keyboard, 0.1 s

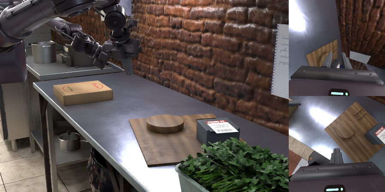R -56 254 1229, 18 91 36, 90 0 -44, 0. L -92 292 1522, 87 50 2, 50 -87 0, 30. Base. Camera 519, 0 27 96, 100 1 0

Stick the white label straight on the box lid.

B 8 -31 -0.6
